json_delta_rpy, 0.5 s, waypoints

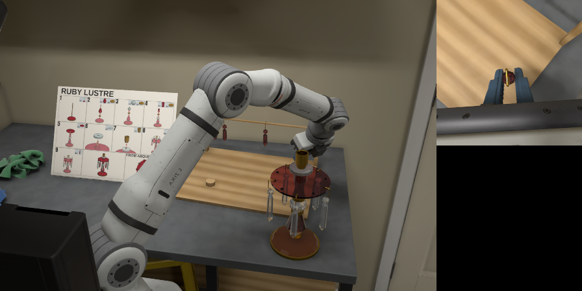R 620 -359 944, 43 31 -85, 61 -79 2, 15. Camera -516 -348 1607, 85 18 -49, 20 -98 -2

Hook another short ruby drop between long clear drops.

{"arm": {"position": {"x": -113.6, "y": -67.2, "z": 17.1}, "rotation": {"roll": -0.2, "pitch": -0.3, "yaw": 35.5}, "grip": 0.00}}
